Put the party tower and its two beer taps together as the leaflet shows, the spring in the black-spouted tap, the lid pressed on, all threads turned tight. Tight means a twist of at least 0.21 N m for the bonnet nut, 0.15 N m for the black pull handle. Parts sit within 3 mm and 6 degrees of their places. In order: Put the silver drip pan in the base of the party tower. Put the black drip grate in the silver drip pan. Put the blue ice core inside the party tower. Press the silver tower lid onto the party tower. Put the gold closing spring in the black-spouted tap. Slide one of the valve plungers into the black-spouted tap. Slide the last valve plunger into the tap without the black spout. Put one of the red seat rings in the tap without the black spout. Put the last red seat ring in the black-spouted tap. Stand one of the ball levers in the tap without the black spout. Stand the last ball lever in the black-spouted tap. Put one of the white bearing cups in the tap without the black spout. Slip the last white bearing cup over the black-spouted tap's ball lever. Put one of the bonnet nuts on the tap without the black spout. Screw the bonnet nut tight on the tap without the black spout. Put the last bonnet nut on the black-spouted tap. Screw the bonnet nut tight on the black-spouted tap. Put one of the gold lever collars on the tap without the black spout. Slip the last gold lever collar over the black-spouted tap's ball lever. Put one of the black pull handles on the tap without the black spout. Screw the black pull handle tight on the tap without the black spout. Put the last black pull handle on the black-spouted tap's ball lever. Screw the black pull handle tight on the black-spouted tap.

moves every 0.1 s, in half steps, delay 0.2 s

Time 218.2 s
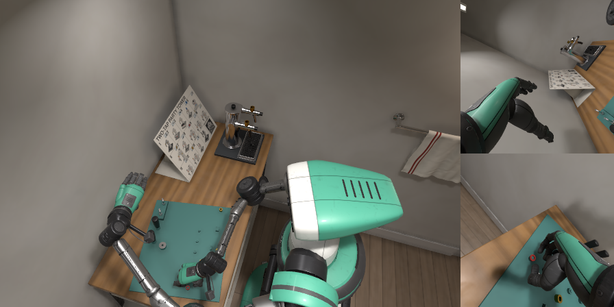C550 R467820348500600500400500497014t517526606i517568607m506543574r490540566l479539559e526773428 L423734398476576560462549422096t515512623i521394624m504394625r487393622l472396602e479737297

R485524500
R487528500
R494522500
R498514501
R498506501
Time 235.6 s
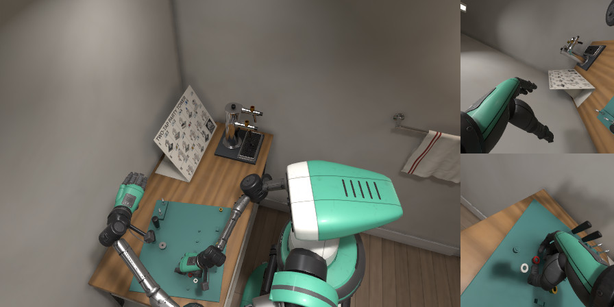C550 R466826361500600500401500514015t518526607i517568607m506543574r490540566l478539560e530776434 L423734398476576560462549422096t515512623i521394624m504394625r487393622l472396602e479737297

Ri500494500
Rt500501500i500495500
Rt500502500i500495500
Rt500503500i501494500
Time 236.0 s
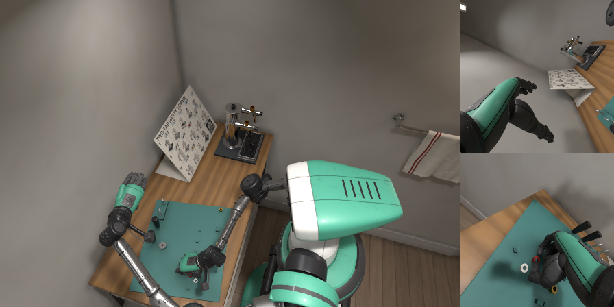C550 R466826361500600500401500514007t518530607i518562608m506543574r490540566l478539560e530776434 L423734398476576560462549422096t515512623i521394624m504394625r487393622l472396602e479737297

Rt500500499i500499499
Rt500502498i501497498m500500499r500500499l500500499
Rt501503498i501497497m500500497r500500497l501500497
R502492499
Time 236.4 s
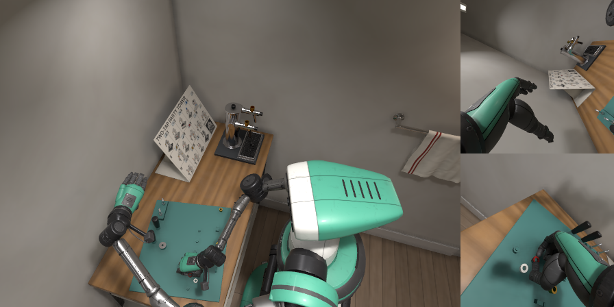C550 R466826361500600499401500514004t517531607i518558609m506543574r490540566l478539560e530776434 L423734398476576560462549422096t515512623i521394624m504394625r487393622l472396602e479737297

R502480499t500502499i500497499m500500497r500500497e492488502
R500470500m500500497r500500497l500500498
R500470500m500500497r500501498
R500480500l500501498
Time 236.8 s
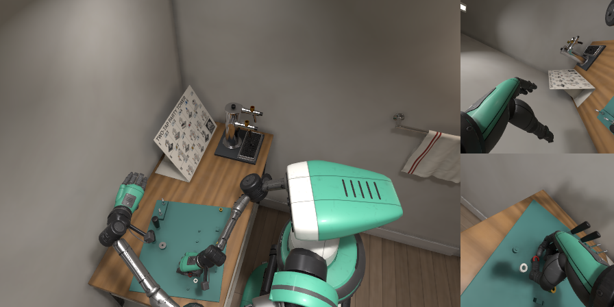C550 R466824361500600500401500514003t518532607i519558608m506544571r490540563l479539557e530775434 L423734398476576560462549422096t515512623i521394624m504394625r487393622l472396602e479737297

R500490500
hold
hold
hold
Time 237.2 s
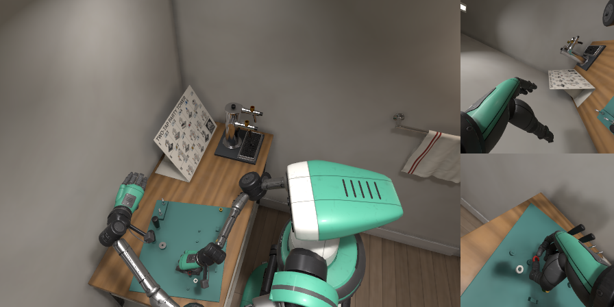C550 R466820361500600500401500514003t518532607i518558608m506544568r490541561l479540555e529774434 L423734398476576560462549422096t515512623i521394624m504394625r487393622l472396602e479737297

R505492522
R510486545
R515478575501500502500
R520472592e534482584
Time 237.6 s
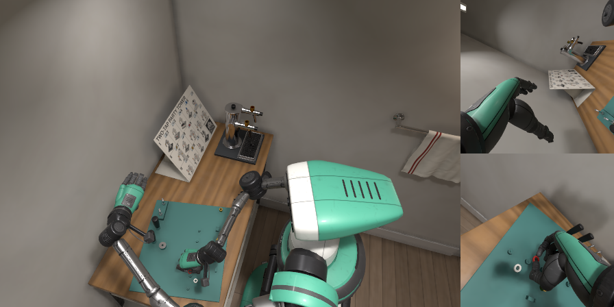C550 R466819363500600500401500514003t518532607i518558608m506544568r490541561l479540555e529774436 L423734398476576560462549422096t515512623i521394624m504394625r487393622l472396602e479737297

R524466604e543476591
R524462606e551472589
R526462603i501496498r500501499e558470585
R526460603500500500500i501495498m500501499r500501498l500500499e563464581
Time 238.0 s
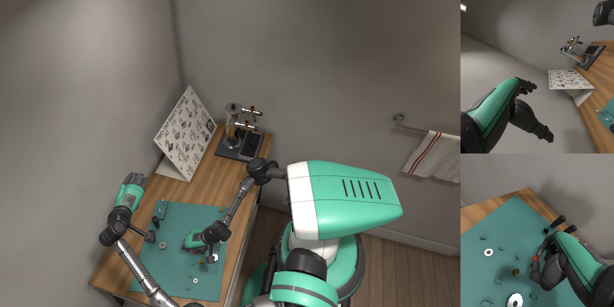C550 R471813382499600500401499514003t518532607i518558608m506544568r490541561l479540555e536771452 L423734398476576560462549422096t515512623i521394624m504394625r487393622l472396602e479737297

R527460602t499502498m500501498l500500498e570462577
R527456602t500503498i501495497m500500497r499501498e574456571
R531456599500500500500m500500497r499501498l500501498e578452564
R531454599
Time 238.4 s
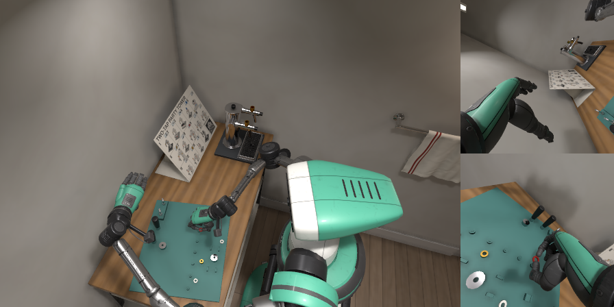C550 R476805403499600499401499514004t518532607i518558608m506544567r490542559l478540554e550764468 L423734398476576560462549422096t515512623i521394624m504394625r487393622l472396602e479737297

R533454599t499502498i500496498
R533452599500500500500t499501499i500497499m500500501l501500501
R534452596m500500502r500499501l501499502
R535450594m500500503r500499502
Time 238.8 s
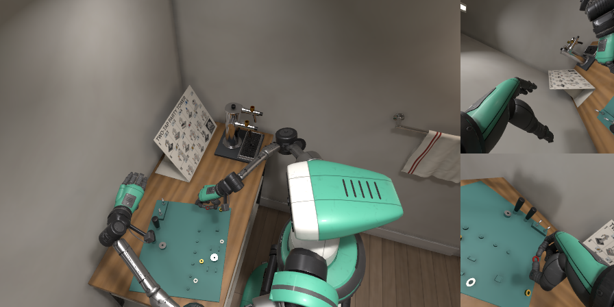C550 R482797421498600499401498514004t518532607i518558608m506544564r490542558l478541552e567754480 L423734398476576560462549422096t515512623i521394624m504394625r487393622l472396602e479737297

R535448594498500501500
R535446594
R537446593
R539446593
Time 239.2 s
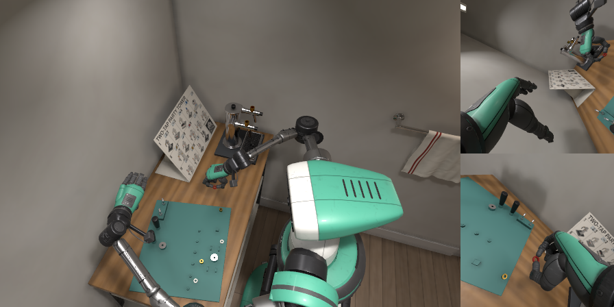C550 R490786443497600498401498514004t517532607i518558608m507544567r490542560l479540554e586741485 L423734398476576560462549422096t515512623i521394624m504394625r487393622l472396602e479737297

R539446593
R539446593
R539450593500500500500e562468479
R540452595e556478478
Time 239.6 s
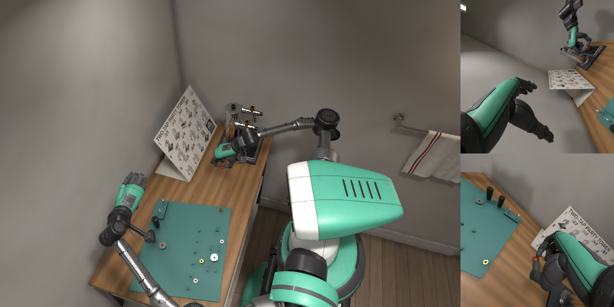C550 R498775462497600498401497514004t517532607i518558608m507544567r490542560l479540554e604729483 L423734398476576560462549422096t515512623i521394624m504394625r487393622l472396602e479737297

R540456596498500501500
R543460598
R543466600
R543470600
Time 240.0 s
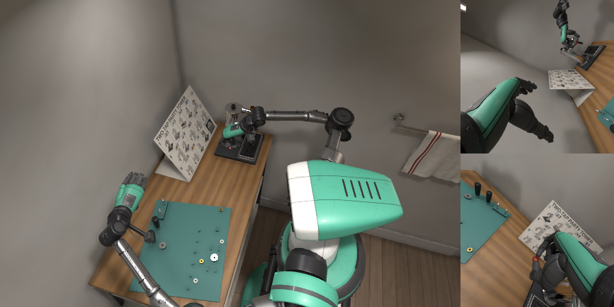C550 R505766479496600498401497514004t517532607i518558608m507544567r490542560l479540554e615723479 L423734398476576560462549422096t515512623i521394624m504394625r487393622l472396602e479737297

R546476601501500502500i501496498m500500501r500500501l500500501
R546484601
R546494603t500503498i501494497m500500499r500500499l500500499
R545502599t500504498
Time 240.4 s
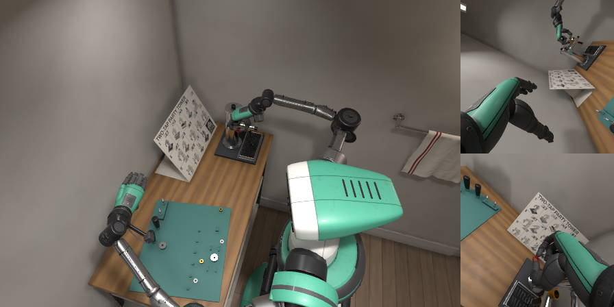C550 R515759502495600497401496514004t517532607i518558608m507544567r490542560l478540555e620721476 L423734398476576560462549422096t515512623i521394624m504394625r487393622l472396602e479737297

R539512584i501494497m500500497r500501498
R528520565r500501498l500501498
R516526537500500500500r500501498
R506526513
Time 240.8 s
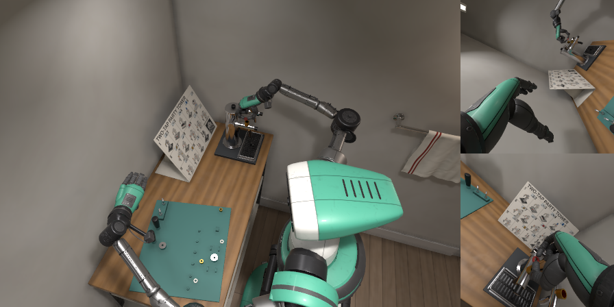C550 R524760521495600497401495514004t517532607i518558608m507544566r490542559l478540553e620722476 L423734398476576560462549422096t515512623i521394624m504394625r487393622l472396602e479737297

R502520499t500502498i501496498r500500501l501500500
R501510497m500500502r500499502l501499502
R500504500
Rm500500502r500499502
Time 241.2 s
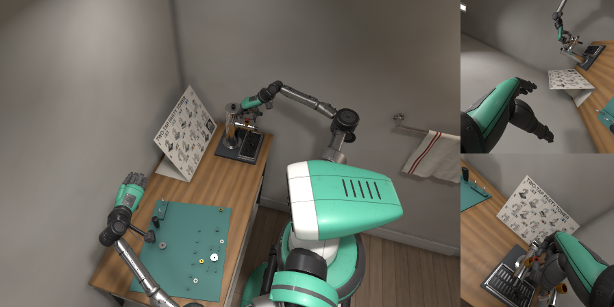C550 R525765524495600497401495514004t518532607i519558608m507544565r490542558l478541552e620723476 L423734398476576560462549422096t515512623i521394624m504394625r487393622l472396602e479737297

hold
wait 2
R499500498
R499504498
R500506500
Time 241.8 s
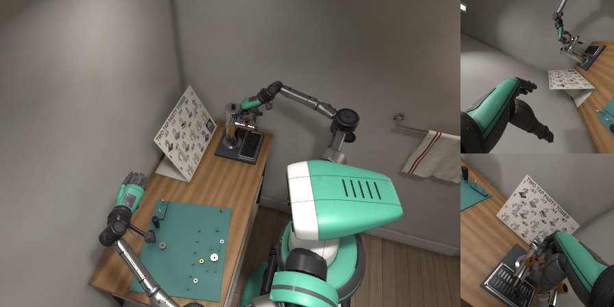C550 R525765524495600497401495514004t518532607i519558608m507544567r490541560l478540554e620723476 L423734398476576560462549422096t515512623i521394624m504394625r487393622l472396602e479737297

R502508499
R502506499
R500504500
hold
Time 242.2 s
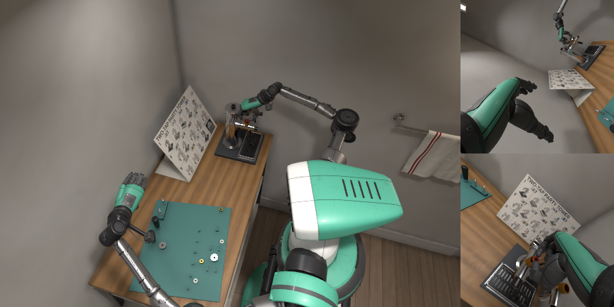C550 R525767524495600497401495514004t518532607i519558608m507544567r490541560l478540554e620723476 L423734398476576560462549422096t515512623i521394624m504394625r487393622l472396602e479737297

R500500500
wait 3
R500500500
R499502498
R499504498
R500504500
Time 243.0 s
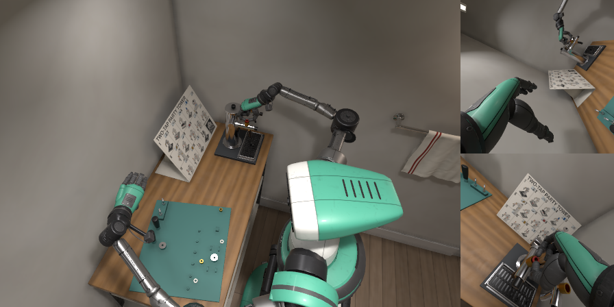C550 R525767524495600497401495514004t518532607i519558608m507544567r490541560l478540554e620723476 L423734398476576560462549422096t515512623i521394624m504394625r487393622l472396602e479737297

R502502499
R502502499
hold
R502502499
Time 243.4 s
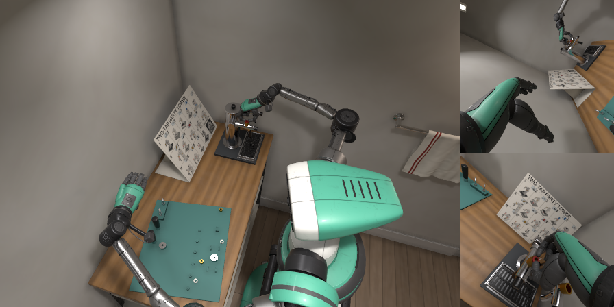C550 R525768524495600497401495514004t518532607i519558608m507544567r490541560l478540554e620723476 L423734398476576560462549422096t515512623i521394624m504394625r487393622l472396602e479737297

R500502500
hold
hold
hold
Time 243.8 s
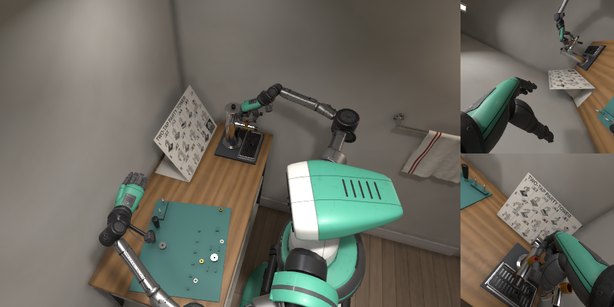C550 R525768524495600497401495514003t518532607i519558608m507544567r490541560l478540554e620723476 L423734398476576560462549422096t515512623i521394624m504394625r487393622l472396602e479737297

Rt500501499i500498499
Rt500500501i500499500
Rt500499500i500501500
Rt500498500i500502500
Rt500497500i500503500
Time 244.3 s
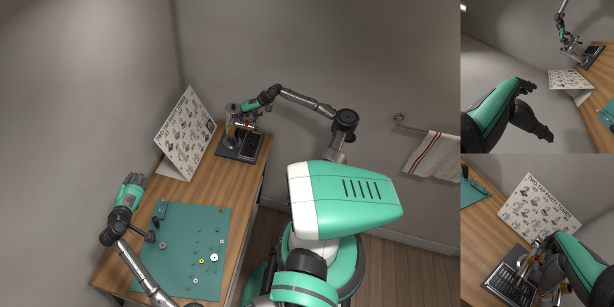C550 R525768524495600497401495514004t518532607i519558609m507544567r490541560l478540554e620723476 L423734398476576560462549422096t515512623i521394624m504394625r487393622l472396602e479737297

Rt500496500i500504500
Rt500494501i499506499m500500503r500500502l500500502
Rt500495500m500499505r500499503l500499504
Rt499498500m500500505r500498503
